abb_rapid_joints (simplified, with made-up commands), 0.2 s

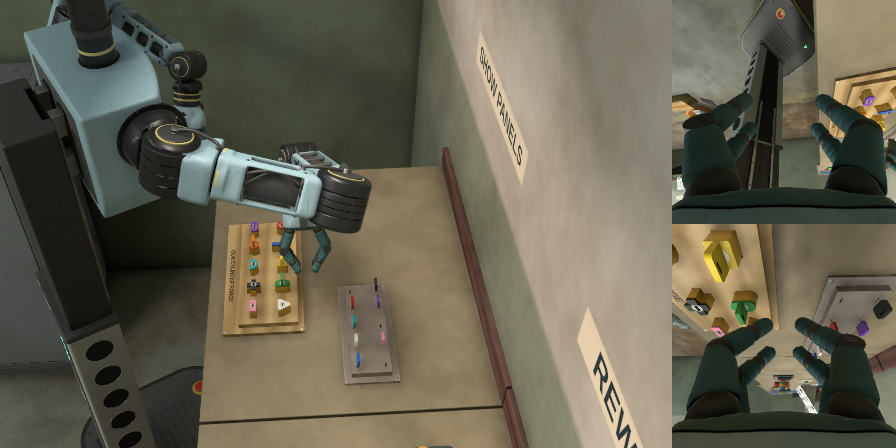R joints 74 39 -110 112 -107 95 -73, 320 -209 97, -20 -42 -88, 88 -47 2, 22, tips 18 -19 131, 19 19 131, -19 18 131, -19 -18 131. L joints 62 78 -97 136 -94 65 9, 230 189 134, -30 -31 -90, 72 -70 0, 64, tips 18 40 131, 19 -40 131, -19 -40 131, -19 40 131. Torso joints 850. Base. Camera -209 -1192 1255, 38 62 -68, 85 -53 -1
T_ROB_R: MoveAbsJ [74.2,38.6,-109.9,111.8,-106.7,94.9,-72.7], v10, fine, tool0;
T_ROB_R: g_MoveTo 21.9;
T_ROB_R: Set_thumb [18.2,-18.9,130.7];
T_ROB_R: Set_index [18.6,19.2,130.8];
T_ROB_R: Set_middle [-18.6,18.1,130.6];
T_ROB_R: Set_ring [-18.6,-18.0,130.9];
T_ROB_L: MoveAbsJ [61.5,77.9,-96.6,135.8,-93.8,64.7,9.2], v10, fine, tool0;
T_ROB_L: g_MoveTo 64.4;
T_ROB_L: Set_thumb [18.1,40.2,130.9];
T_ROB_L: Set_index [18.6,-40.4,131.3];
T_ROB_L: Set_middle [-18.6,-40.0,131.4];
T_ROB_L: Set_ring [-18.6,40.2,131.1];
Set_torso [850.4];
Set_base [0.0,0.0,0.0];

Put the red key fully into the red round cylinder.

T_ROB_R: MoveAbsJ [76.7,48.6,-111.4,109.8,-108.8,92.2,-84.5], v300, fine, tool0;
T_ROB_R: g_MoveTo 21.5;
T_ROB_R: Set_thumb [18.1,-18.8,130.8];
T_ROB_R: Set_index [18.6,18.6,130.4];
T_ROB_R: Set_middle [-18.6,18.2,130.6];
T_ROB_R: Set_ring [-18.6,-18.1,130.8];
T_ROB_L: g_MoveTo 64.7;
T_ROB_L: Set_thumb [18.1,40.4,130.9];
T_ROB_L: Set_index [18.6,-40.1,131.5];
T_ROB_L: Set_middle [-18.6,-39.8,131.6];
T_ROB_L: Set_ring [-18.6,40.6,131.1];
Set_base [0.0,-0.1,0.0];
